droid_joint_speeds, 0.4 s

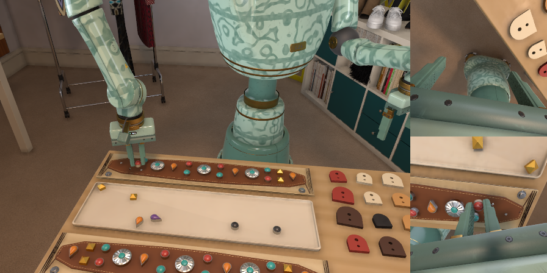R joints 28 90 -99 104 -138 25 54, 126 -512 55, 0 0 -100, -28 -96 0, 17. L joints 14 -4 -9 93 46 -131 57, 407 172 101, 0 0 -100, 0 -100 0, 110. Torso joints 447. Base. Camera 845 -683 628, -73 39 -57, 48 88 -1

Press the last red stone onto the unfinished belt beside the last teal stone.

[-0.05, -0.09, -0.02, -0.03, -0.26, -0.02, 0.25, 1.00, 0.00, 0.00, 0.00, 0.00, 0.00, 0.00, 0.00, 0.00, 0.000, 0.000, 0.000, 0.000]
